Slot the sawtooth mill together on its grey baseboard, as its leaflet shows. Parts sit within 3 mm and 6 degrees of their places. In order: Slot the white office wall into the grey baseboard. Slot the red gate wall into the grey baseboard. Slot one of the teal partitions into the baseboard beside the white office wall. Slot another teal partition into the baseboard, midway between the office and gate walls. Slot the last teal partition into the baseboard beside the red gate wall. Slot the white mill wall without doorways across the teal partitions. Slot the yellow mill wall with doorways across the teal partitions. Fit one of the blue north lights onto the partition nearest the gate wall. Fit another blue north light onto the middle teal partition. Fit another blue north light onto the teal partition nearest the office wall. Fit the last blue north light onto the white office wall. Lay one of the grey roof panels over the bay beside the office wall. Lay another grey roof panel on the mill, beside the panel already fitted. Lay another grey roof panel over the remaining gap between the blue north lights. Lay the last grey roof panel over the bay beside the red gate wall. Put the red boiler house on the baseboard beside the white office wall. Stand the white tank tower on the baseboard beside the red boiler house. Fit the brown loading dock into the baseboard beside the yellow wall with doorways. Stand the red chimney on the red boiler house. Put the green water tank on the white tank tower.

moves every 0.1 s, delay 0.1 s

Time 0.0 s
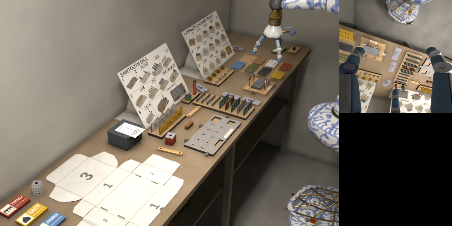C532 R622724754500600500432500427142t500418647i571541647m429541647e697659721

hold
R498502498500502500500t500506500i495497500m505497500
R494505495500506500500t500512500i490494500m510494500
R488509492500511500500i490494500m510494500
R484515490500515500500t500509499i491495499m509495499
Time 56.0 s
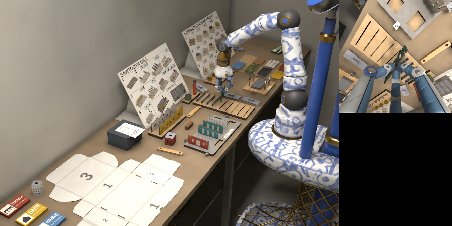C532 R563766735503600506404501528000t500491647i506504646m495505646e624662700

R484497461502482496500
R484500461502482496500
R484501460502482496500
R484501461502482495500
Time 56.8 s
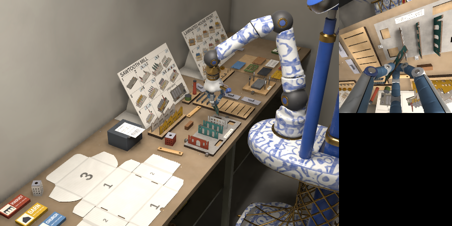C532 R550764701510598516404514474000t500491647i506504646m495505646e614662695

R484502461501482495500e472512507
R484502461501482494500
R484502461501482494500
R483504461500482494500
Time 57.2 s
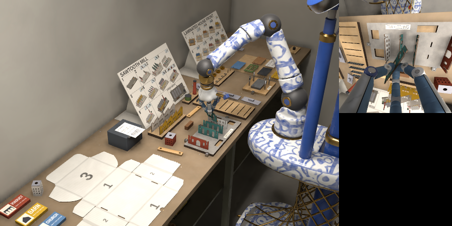C532 R543765684513597521416522450000t500491647i506504646m495505646e602667697

R484507461500482494500
R485512463500483494500
R486517466500483494500
R490520475500485494500
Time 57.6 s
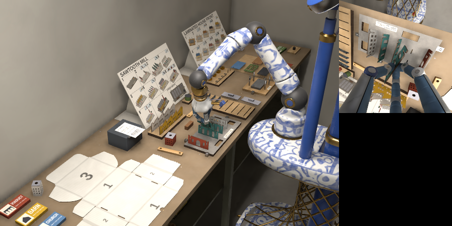C532 R536768667516595526435530430000t500491647i506504646m495505646e587675694

R494522485500488495500
R497519493500493497500e484515499
R499514498500496499500e491510502
R500507500
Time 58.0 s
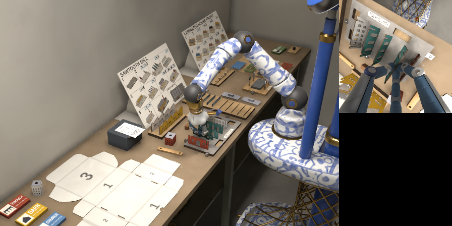C532 R533777660519594529451535420000t500491647i506504646m495505646e576683691

hold
hold
hold
R501500500
hold
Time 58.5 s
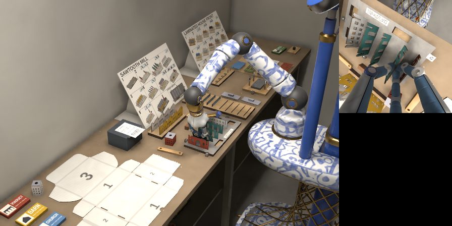C532 R533779660518594530452535420000t500491647i506504646m495505646e575684691

R500500500
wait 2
R500502500501501501500
R499503500502501501500
R499503500
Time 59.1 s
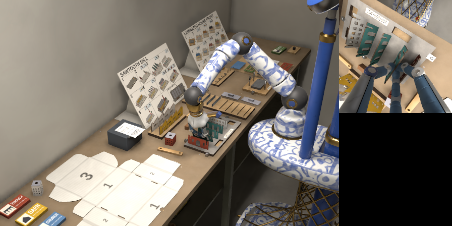C532 R533779660518594530451535420000t500491647i506504646m495505646e575684691

R500502500
R500502500
R500501499
hold
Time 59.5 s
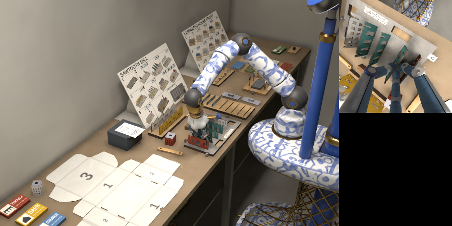C532 R533780660518593531451536421000t500491647i506504646m495505646e574685690

R500500500498500502500
R502500503494500504500
R504500506490500506500
R504500507488500507500
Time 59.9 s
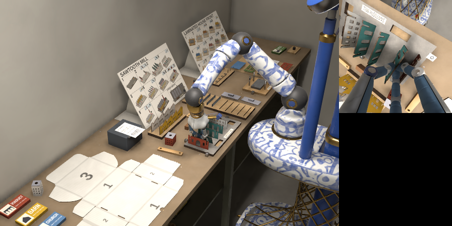C532 R533781660515595527450531419000t500491647i506504646m495505646e576683692

R504500507487500508500
R504501508487500508500
R505502508488500507500
R503503505492500504500
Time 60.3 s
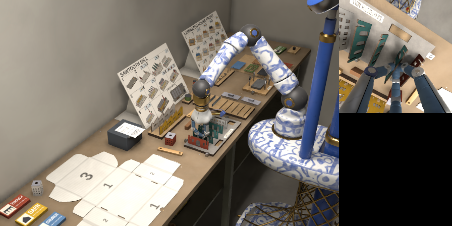C532 R534781662504599510448510415000t500491647i506504646m495505646e586678701

R501504502496500502500
hold
R500502501
hold
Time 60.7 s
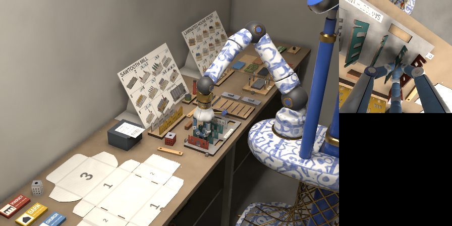C532 R535781663499600502447501415000t500491647i506504646m495505646e590677705

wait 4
Rt500507496i492495495m508495495
R500501500t500501500i499500500m501500500
Rt500499500i501500500m499500500
Rt500498500i501500500m499500500
Rt500498499i502500499m498500499
Rt500498499i502501499m498501499
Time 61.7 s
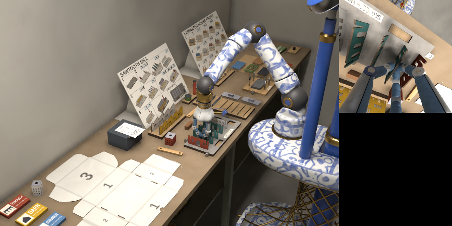C532 R535781663499600502447501415004t500489647i507506647m493506647e590677705

Rt500493500i506503500m493503500
Rt500494500i507503500m493503500
Rt500497501m494502501
Ri503501500
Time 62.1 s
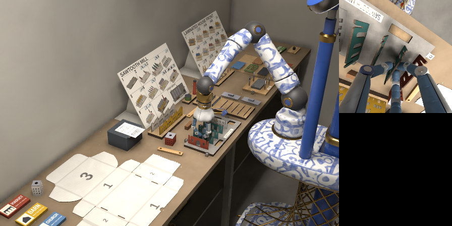C532 R535782663500600502447501415014t500483647i512508646m488508646e590677705

R500498500t500498500i503502501m496502501
R500491500t500496499i504502500m496502500e503499503
R499483501500502500500m496502500
R495483505500507500500t500498500
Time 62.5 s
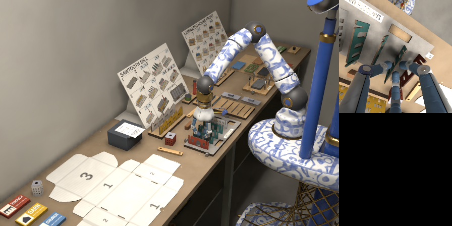C532 R535780663500600502447501415022t500481647i516509647m484510647e591677705

R490487509500512500500
R484490512499516500500
R482492515500518500500
R480494516500519500500
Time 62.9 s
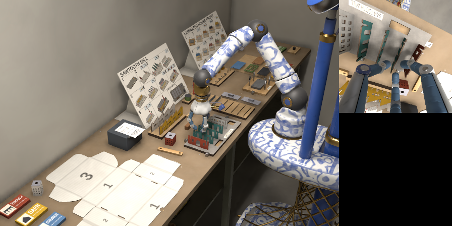C532 R531774666500600502434501424027t500479647i518511646m482511647e592675705

R480495516500519501500
R480496516500519501500
R480496516500519501500
R480496516500519501500
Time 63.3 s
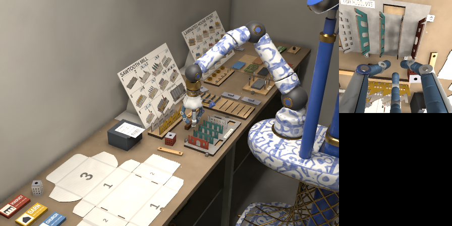C532 R522772673500600501416501446027t500479647i518511646m481511647e590677705

R480496516500519501500
R480497517500519501500e490509503
R480497517500519500500
R479497517500518500500
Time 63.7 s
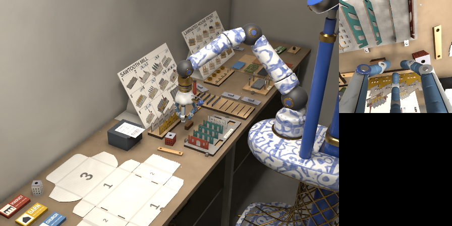C532 R514770680500600501404500472027t500479647i518511646m481511647e586680705

R479497516500519501500
R480497516500519501500
R480497516500519501500
R480498516500519501500
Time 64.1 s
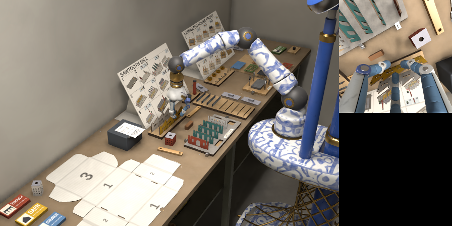C532 R504769689500600500400500504027t500479647i518511646m481511647e580685705

R480497516500519501500
R480497517500518500500
R480498516500518500500
R481499515500517501500
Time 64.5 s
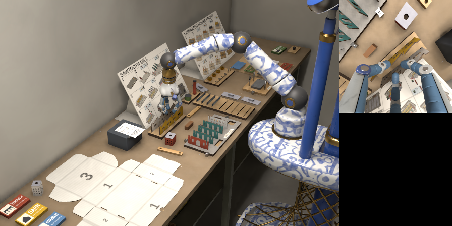C532 R496768695500600500404500528027t500479647i518511646m481511647e575689704

R484500513500515501500
R488501510500511501500
R492501506501508500500
R496500503
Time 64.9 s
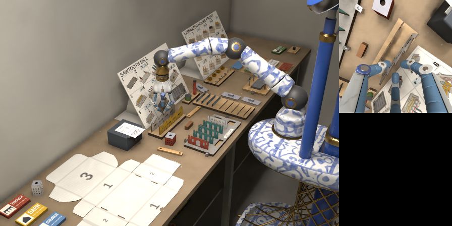C532 R489768700500600499412500548027t500479647i518511646m481511647e570695703

hold
hold
R501500500
hold
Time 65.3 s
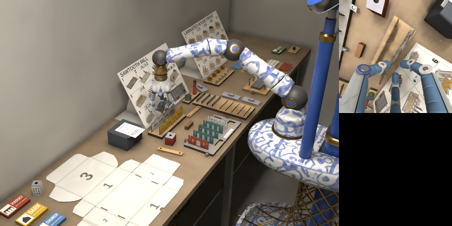C532 R488769701500600500414500552027t500479647i518511646m481511647e569696702

hold
hold
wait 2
R500505501499501500500t500505500i497498501m505497500
R501510502
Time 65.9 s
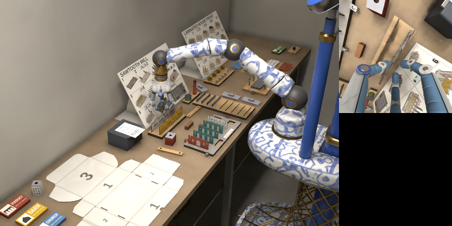C532 R488769701500600500414500552027t500479647i518511646m481511647e569696702

R500515502t500505500i496498500
R500518501t500505500i495497500m505497500
R500517500t500505500i495497500m505497500e499507506
R500514500t500505500i495497500m505497500
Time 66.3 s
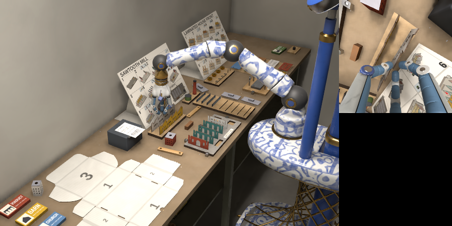C532 R488776702500600500415501552014t500486647i514508647m487507647e569698703

R500509500t500505500i495497500m505497500
R500506500t500505500i495497500m505497500
Rt500500499i495497500m505497500
Ri494496499m501499499
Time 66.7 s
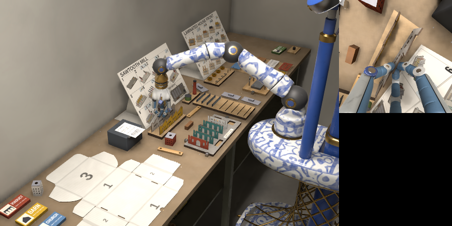C532 R488779702500600500415500552004t500490648i509506648m492505648e568700704

Rt500507497i494495496m506495496
Rt500513495i489493492m511492492
Rt500517492i485491488m517490488
Ri486490489
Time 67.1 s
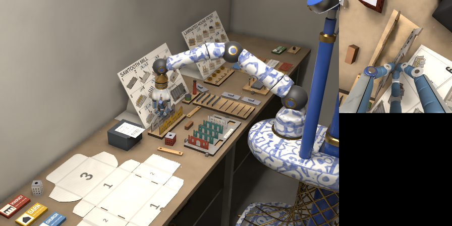C532 R488779702500600500415500552001t500490647i506505647m494505647e568700705

R500499500m516489488
R500493500t500513493
R500486500m515488489
R501478499
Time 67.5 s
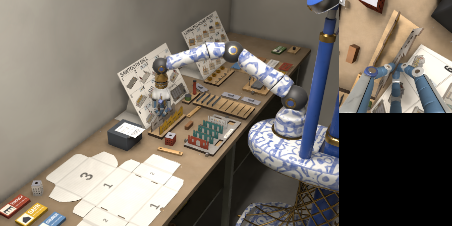C532 R488778702500600500415501552000t500491647i506505646m494505646e568700704

R504472498
R512465493
R522461488
R534468481499500499500
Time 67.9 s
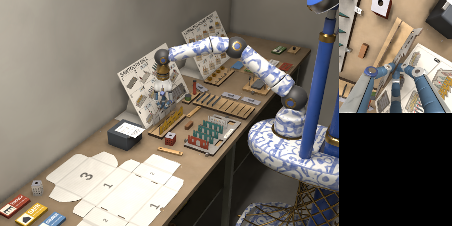C532 R492765700500600500415500552000t500491647i506505646m494505646e571694703

R544482476
R548495473i487489490m514487489e538465497
R549502472e536470495
R548507473499500498500
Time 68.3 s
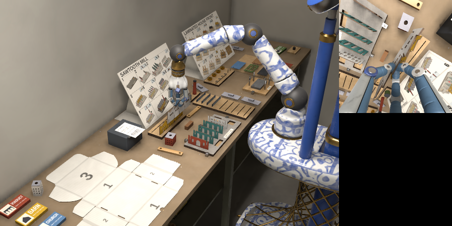C532 R510758690500600499415500552000t500491647i506505646m494504646e586678701

R546509474
R538508479
R529508484
R517509490
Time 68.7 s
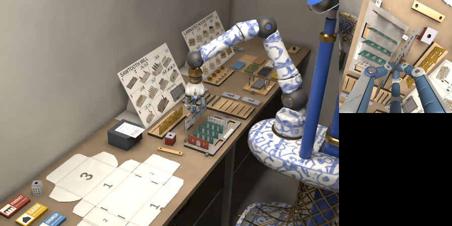C532 R527761680501600499415501552000t500491647i506505646m494504646e600668696

R507510496i488489491m514487489
R502507499
hold
hold
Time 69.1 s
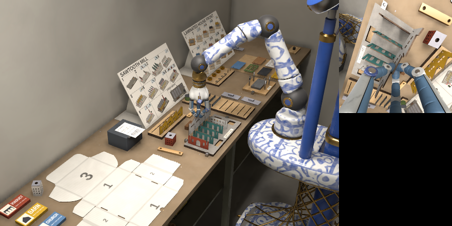C532 R531765678502600498415502552000t500491647i506504646m494504646e601666695

hold
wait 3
R501500502500500499500
R501501503
R501501502500499499500
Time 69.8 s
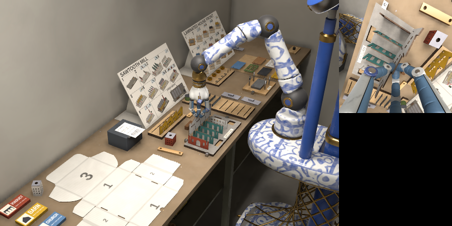C532 R531765678503600498415503552000t500491647i506504646m494504646e601667695

R500502500t499514492i489489491m513486489
R500504499500500500500
R500506500
R500508500
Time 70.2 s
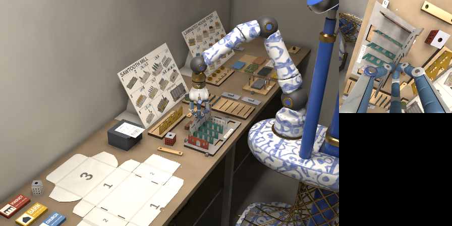C532 R531766678503600498414504551000t500491647i506504646m494504646e601667696

R500509500
R500509500
R500508500t499515492i490489492
R500507500
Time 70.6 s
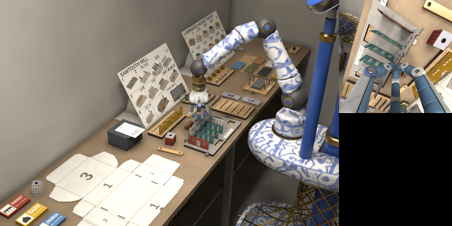C532 R531770678503600498414504551000t500490647i506504646m494504646e599668696

R500507500
R500508500
R500509500
R500509500
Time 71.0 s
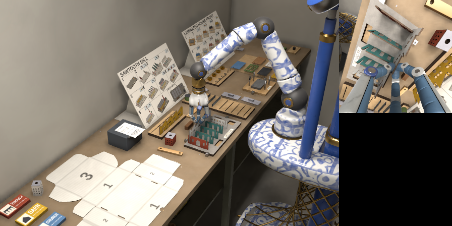C532 R531773678503600498414504551000t500490647i506504646m494504646e597669697

R500509500
R500509500
R500507500
Rt499515492i491490493
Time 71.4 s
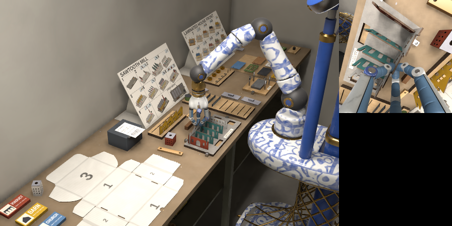C532 R531777678503600498414504551000t500490647i506504646m494504646e596670698

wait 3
Rt499515492m512486490
hold
hold
R500502501t500508496i496495497m506493495
R499501501t500501500i499500500m501500500
Rt500499500i501500500m499500500
Rt500499500i501501500m498501500
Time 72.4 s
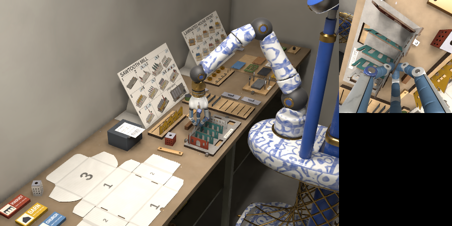C532 R531777678503600498414504551002t500489647i507505647m494504647e595670698

Rt500499499i502501499
Rt500498499i502501499m498501499
Rt500494499i506503500m494503500
Rt500493499i506503500m493503500
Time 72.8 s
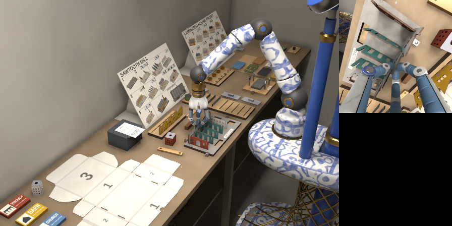C532 R531777678503600498414504551006t500487647i509506646m492505646e595671698

Rt500497500i505503501
hold
R500498500t500498500i505502500m496503500
R501491500t500496500i505502500m496503500e505498502
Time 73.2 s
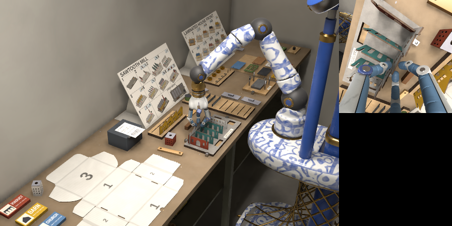C532 R531777678503600498414504551018t500482647i514509646m486508646e595671698

R500483501
R494480504t500498500
R486481507
R473488514500500501500
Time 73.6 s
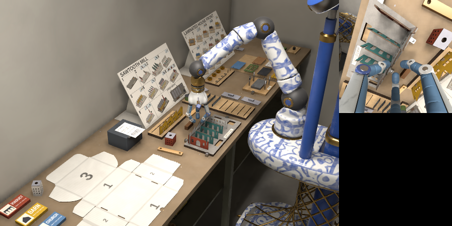C532 R528769680503600498414503551027t500478646i518510646m482511646e597670698

R463494520
R456498523501500501500
R455500524
R459502522501501502500
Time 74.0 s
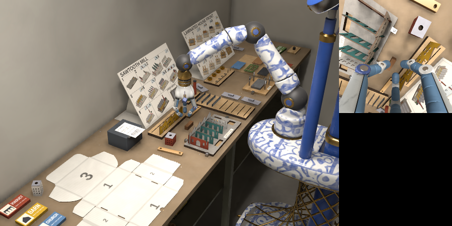C532 R513768688502600499414503552027t500478646i519510646m482511646e589676701

R465503519
R474504514501500502500e483520505
R483505509
R492503505
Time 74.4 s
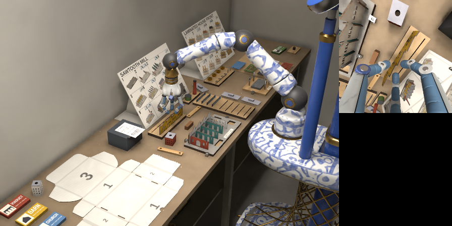C532 R499770695501600499415501552027t500478646i519510646m482511646e578686704

hold
hold
hold
hold
hold
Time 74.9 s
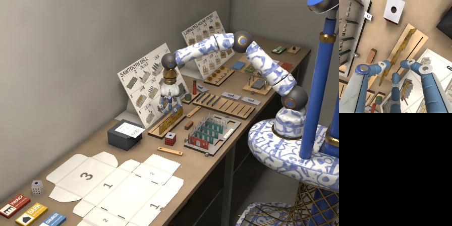C532 R498770696500600500415500552027t500478646i519510646m482511646e577688704

hold
R499508500t500505500i496498500m503498500
R499515499
R499519499i496498500m503498500
R500517500t500505500i496498500m504498500
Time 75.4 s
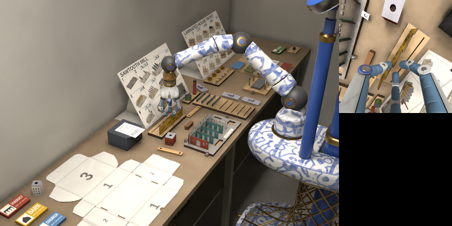C532 R498774696500600500415500552020t500482646i516509647m484510646e576689704

R500512500t500504500i496498500m504498500
R500507500t500505500i496498500m504498500
R500503500t500505500i496497500m504497500
Rt500505500i496497500m504497500
